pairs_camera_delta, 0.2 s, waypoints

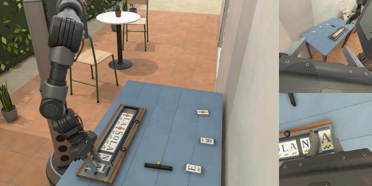R -162 269 951, 46 82 35, -28 51 -81, 34. L -156 -640 1614, 37 74 -57, -93 32 -19, 110. Camera 798, 0 -85 -53

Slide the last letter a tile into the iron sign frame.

R: position x=-8 y=+13 z=+1 rotation rx=-0.2 ry=+0.1 rz=+0.0 grip=-14 | L: position x=+0 y=+0 z=+0 rotation rx=+0.0 ry=-0.1 rz=-0.1
